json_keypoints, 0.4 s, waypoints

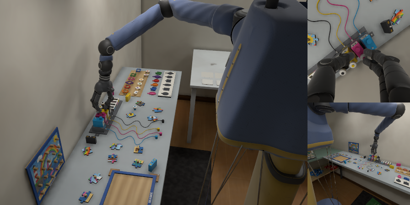R 791 -314 933, 12 13 -98, 61 77 17, 24, tips 0 -24 177, 15 23 178, -15 22 178. Base. Camera 266 1012 1842, 14 -84 -53, -99 -17 1
{"arm": {"points": [776.7, -328.7, 1050.9, 777.9, -330.4, 929.0, 804.7, -296.9, 936.5], "thumb": [0.0, -23.6, 176.6], "index": [15.2, 22.5, 177.6], "middle": [-15.2, 22.4, 178.1]}, "base": [0.0, 0.0, 0.000]}

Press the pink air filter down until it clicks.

{"arm": {"points": [773.5, -329.9, 1039.2, 775.1, -330.8, 917.3, 801.7, -297.6, 925.1], "thumb": [0.0, -23.4, 176.6], "index": [15.2, 22.9, 177.6], "middle": [-15.2, 22.8, 178.1]}, "base": [0.0, -0.1, -0.001]}
